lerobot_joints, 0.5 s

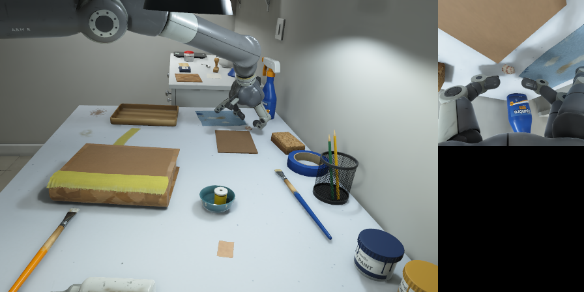R joints 31 79 21 31 -21 61 -129, 869 -311 787, 42 9 -90, 8 99 14, 40, tips 0 -33 158, 30 124 157, 0 30 160, -30 125 156. Torso joints 702. Camera -21 -828 1157, 74 53 -42, 61 -79 6
{"j1.pos": 31.4, "j2.pos": 79.3, "j3.pos": 21.1, "j4.pos": 30.7, "j5.pos": -20.9, "j6.pos": 60.6, "j7.pos": -128.6, "grip.pos": 26, "thumb_x.pos": 0.0, "thumb_y.pos": -32.9, "thumb_z.pos": 158.1, "index_x.pos": 30.3, "index_y.pos": 124.4, "index_z.pos": 157.1, "middle_x.pos": 0.0, "middle_y.pos": 30.4, "middle_z.pos": 160.1, "ring_x.pos": -30.3, "ring_y.pos": 124.9, "ring_z.pos": 156.5, "t1.pos": 701.7}

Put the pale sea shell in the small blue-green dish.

{"j1.pos": 31.4, "j2.pos": 81.1, "j3.pos": 21.3, "j4.pos": 30.1, "j5.pos": -20.6, "j6.pos": 59.1, "j7.pos": -128.7, "grip.pos": 26, "thumb_x.pos": 0.0, "thumb_y.pos": -32.4, "thumb_z.pos": 158.4, "index_x.pos": 30.3, "index_y.pos": 124.4, "index_z.pos": 157.7, "middle_x.pos": 0.0, "middle_y.pos": 31.0, "middle_z.pos": 159.8, "ring_x.pos": -30.3, "ring_y.pos": 124.1, "ring_z.pos": 156.7, "t1.pos": 701.6}
